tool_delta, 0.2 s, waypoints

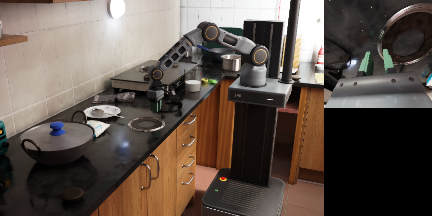R -34 612 1720, 0 100 -1, -39 -1 -92, 27. Base. Camera 672, 0 34 94, 100 0 0

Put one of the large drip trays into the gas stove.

R492502520500500500500 B500500500
